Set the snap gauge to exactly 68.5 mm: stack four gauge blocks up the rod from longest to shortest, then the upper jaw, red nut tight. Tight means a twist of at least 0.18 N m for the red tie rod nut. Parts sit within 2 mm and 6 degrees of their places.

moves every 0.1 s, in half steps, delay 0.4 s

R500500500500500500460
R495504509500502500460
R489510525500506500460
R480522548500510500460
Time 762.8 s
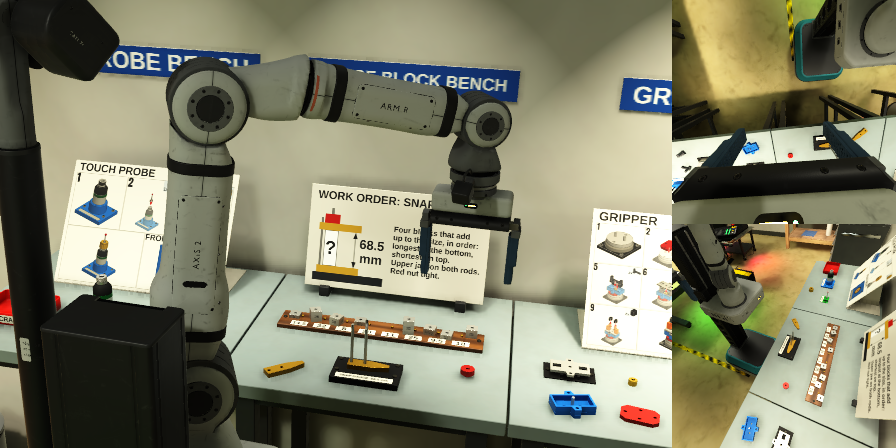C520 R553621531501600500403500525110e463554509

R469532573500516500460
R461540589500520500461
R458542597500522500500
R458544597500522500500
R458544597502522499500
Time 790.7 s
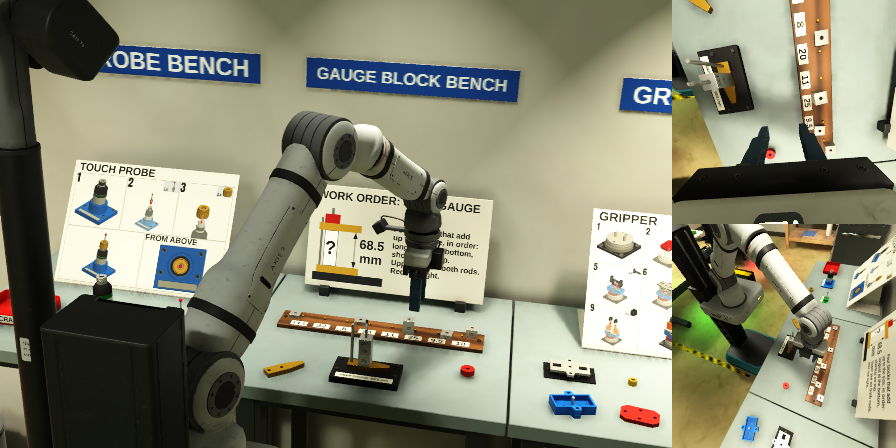C520 R550682633499600500529500596042e498582564

R527558521
R510542509502504499500
R501520502
R500506500500500500500
hold
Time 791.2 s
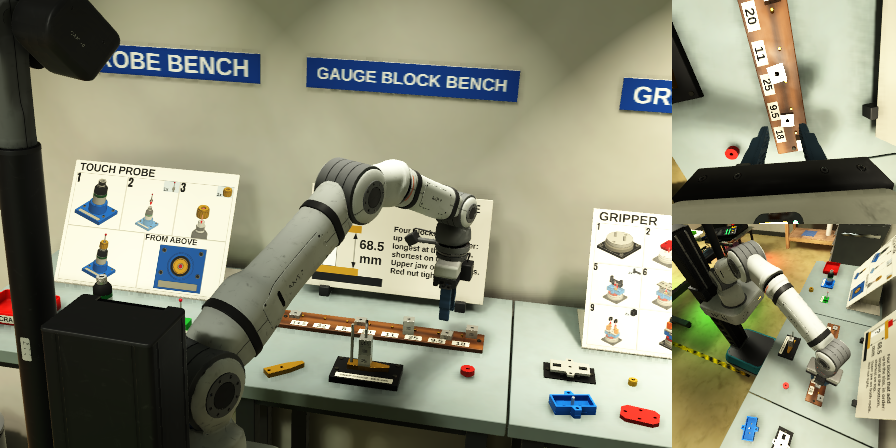C520 R566695646500600500533500594042e510604576

hold
R499506498500498500493
R499514498
R499526498500498500500
R500534500
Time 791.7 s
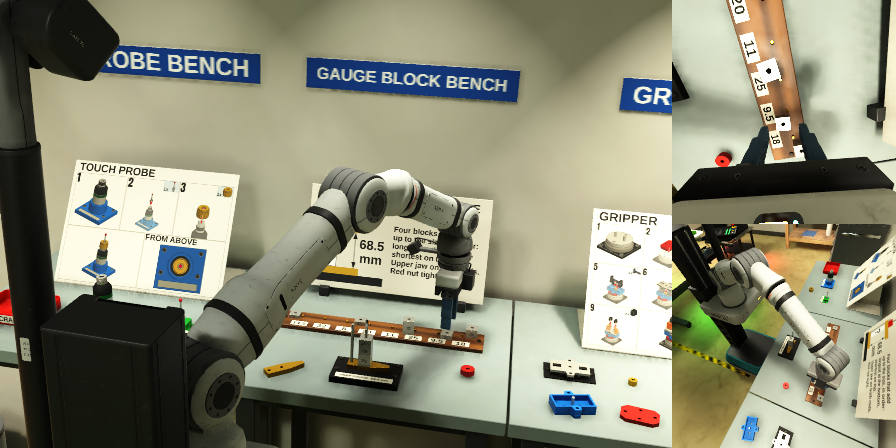C520 R566699646500600501534500594042e512609578

R500530500500498500500
R500522500
hold
hold
hold
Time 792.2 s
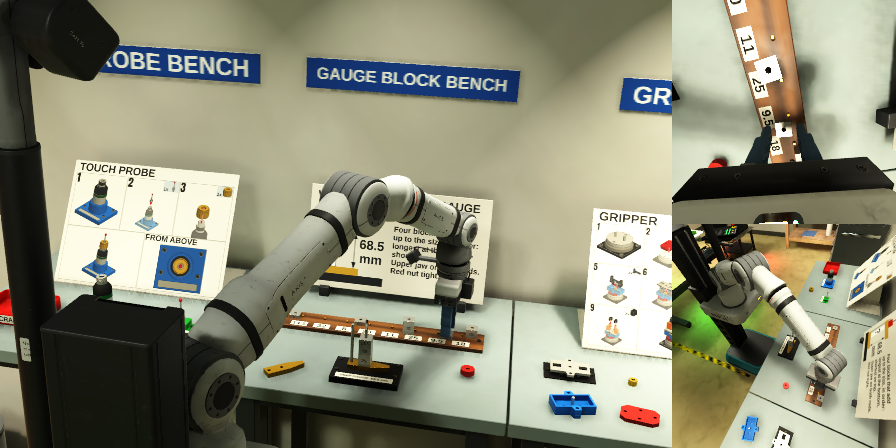C520 R566704646500600500533500595035e512610579

R500500500500500500465
hold
hold
hold
hold
hold
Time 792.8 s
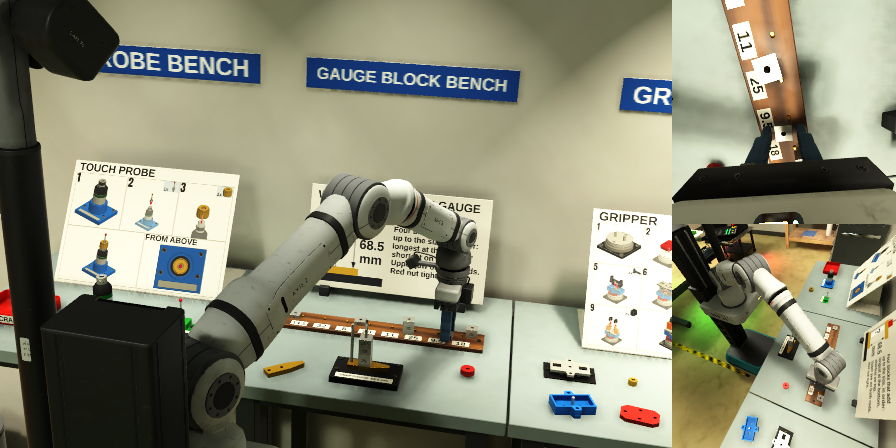C520 R566706646500600500532500595035e513612579

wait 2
R500484500
R499464498
R494434496
R486416489500498500500
R468412472500494500500
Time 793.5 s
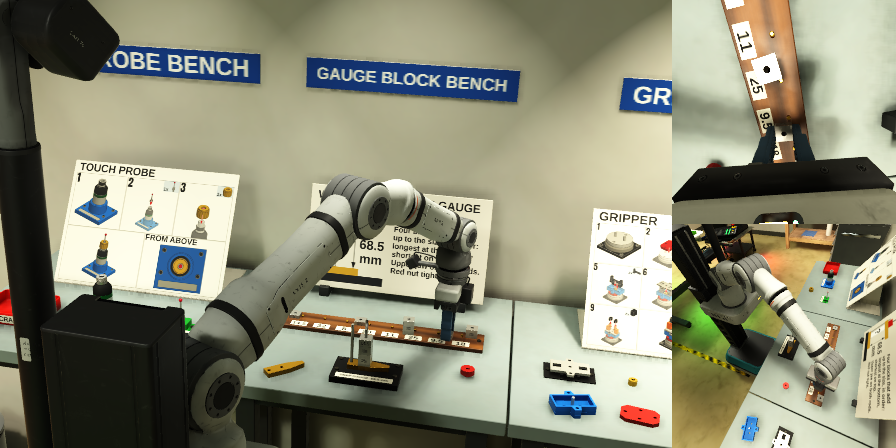C520 R566706646500600500532500595023e513612579

R448424455500494500500
R432442445500494500500
R422458438
R419466435498496501500
R418468433498496501500
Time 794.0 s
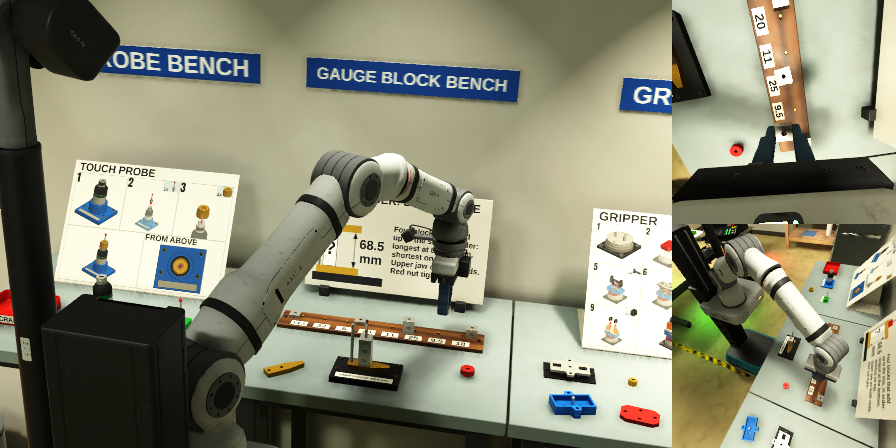C520 R562688642500600501530499595023e508601575

R418474433498494501500
R417480432
R420490433499496503500
R424496437501496502500
R442502453500496500500
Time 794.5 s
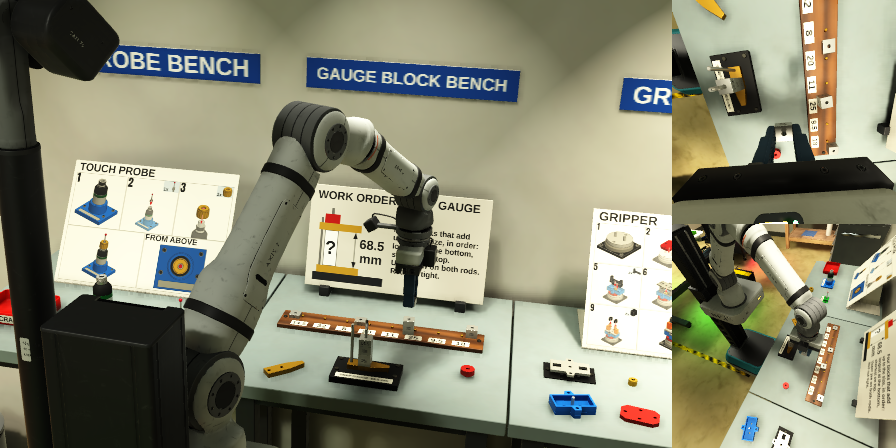C520 R541678626501600501526499597023e494578561

R463502470
R483502486
hold
hold
hold
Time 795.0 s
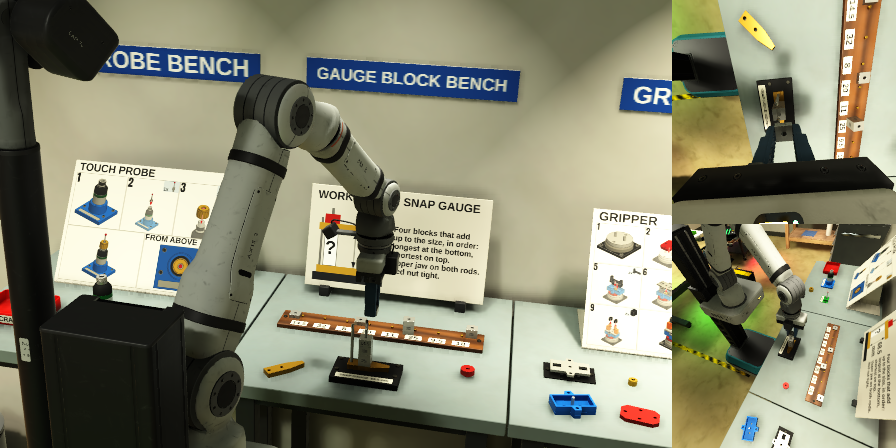C520 R523676611501600501522499598023e481565547

R500504500
R500510500
R500514500
R500516500
R500514500
R500510500
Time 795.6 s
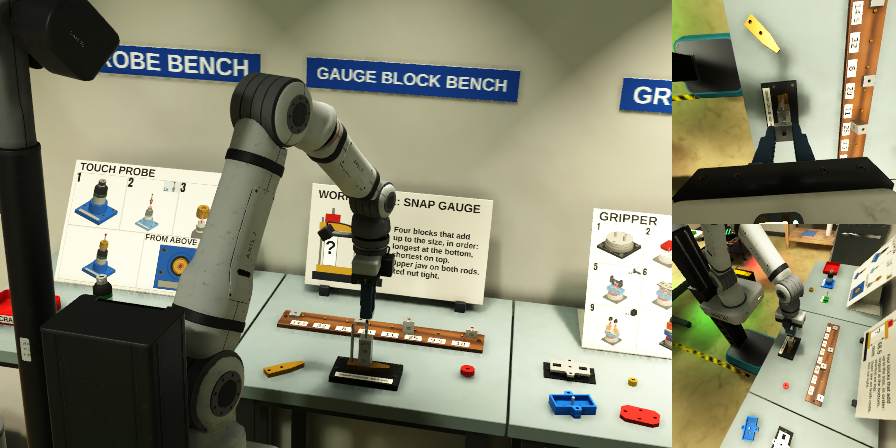C520 R521677610500600501522499598023e480565546

R500506500
hold
hold
hold
R500506500
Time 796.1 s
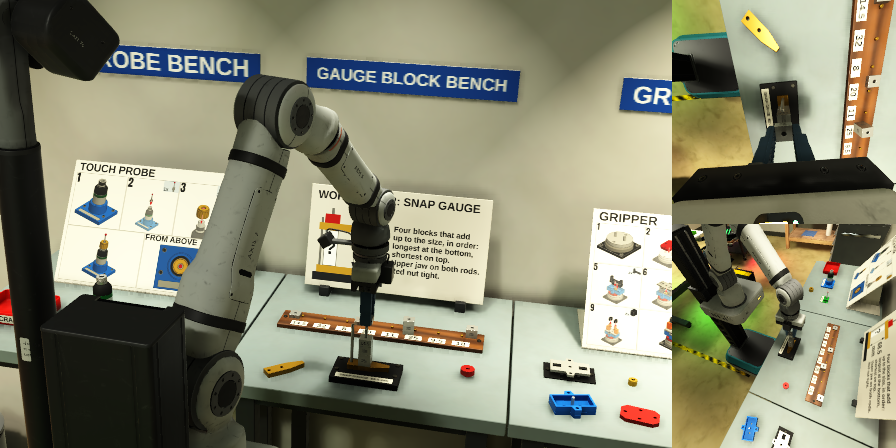C520 R522681610500600501522499598023e481566548

R500516500
R500530500
R500536500
R500530500
R500518500500500500519
R500508500
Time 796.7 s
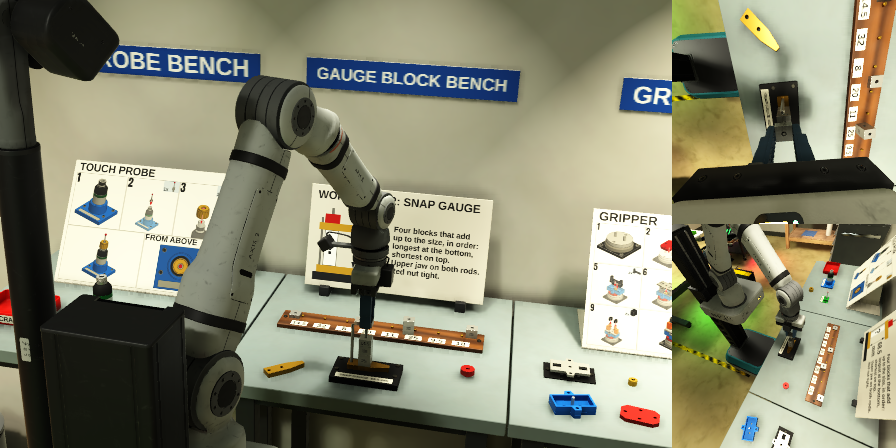C520 R521683610500600501522499598023e482566549

hold
hold
hold
R499498498
hold
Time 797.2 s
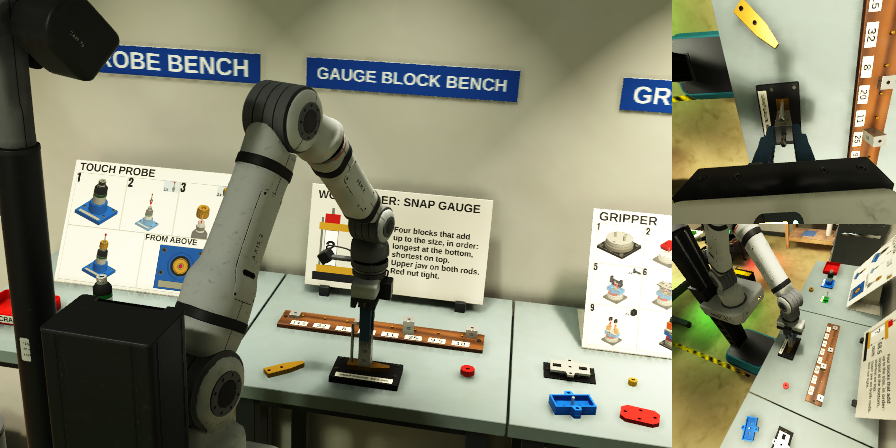C520 R522689610500600501522499598026e484568552

hold
R500500500
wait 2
R500486500
R500468500
R497442499
R487428499500496500500
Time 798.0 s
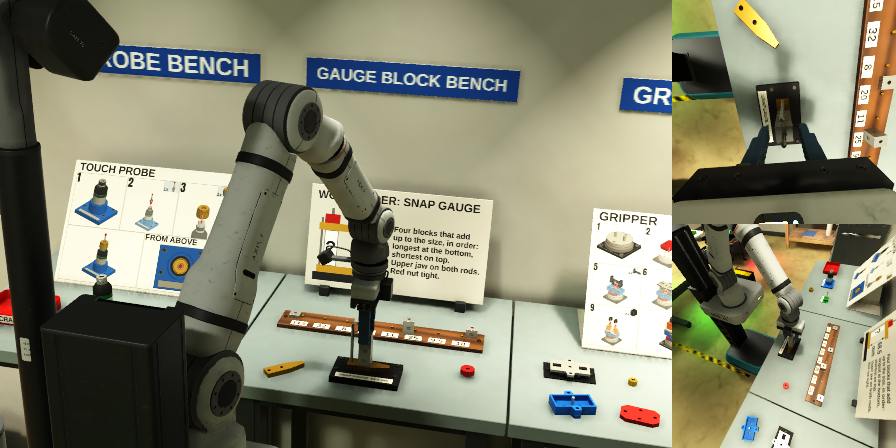C520 R522689610500600501522499598042e484568552

R456446500500484500500
R422478502500472500500
R405506503498466501500
R400516502500464500500
R402522502501464502500
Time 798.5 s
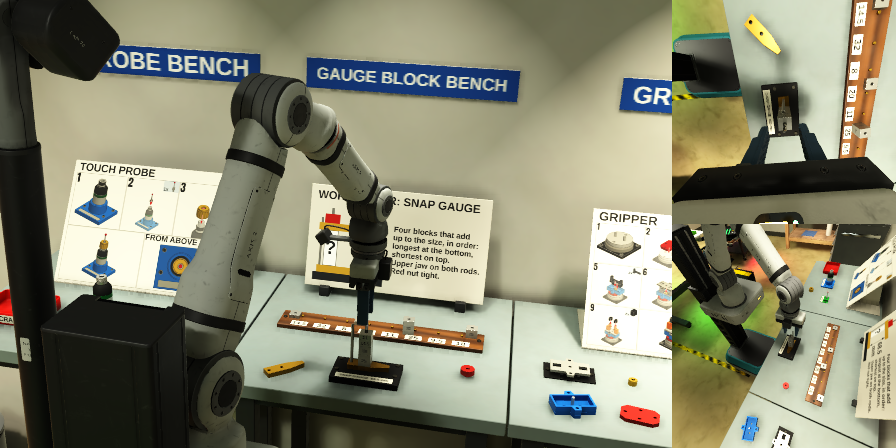C520 R520677610500600501520499598042e480565546

R403528499501464502500
R413546501500462500500
R426562502500458500500
R452578499499460503500
R474582501499464503500
